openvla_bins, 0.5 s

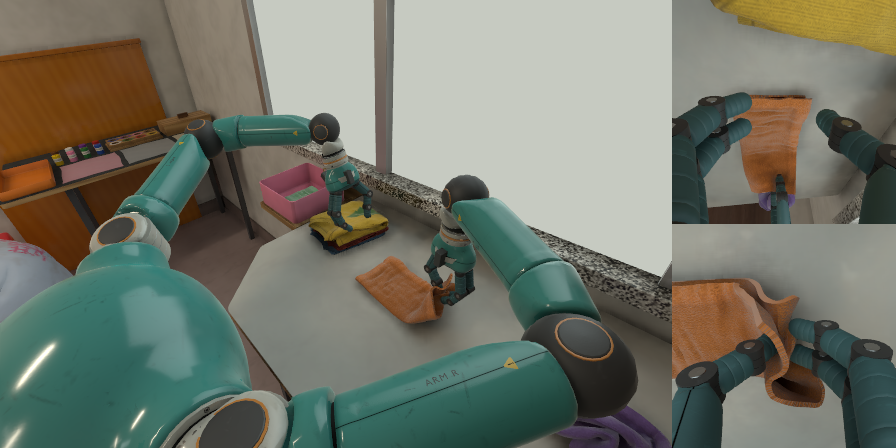R 226 143 702, 4 81 59, 58 46 -67, 5, tips 0 -11 144, 12 11 145, -12 11 145. L 52 -13 857, 34 87 36, 79 -47 40, 51, tips 0 34 145, 12 -33 146, -12 -34 147. Base. Camera 598, -8 -83 -56

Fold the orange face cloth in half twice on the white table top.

113 103 137 122 131 124 0 128 128 128 128 128 128 128 128 128 128 128 128 128 128 128 102 128 128 128 128 128 128 128 128 128 128 128 128
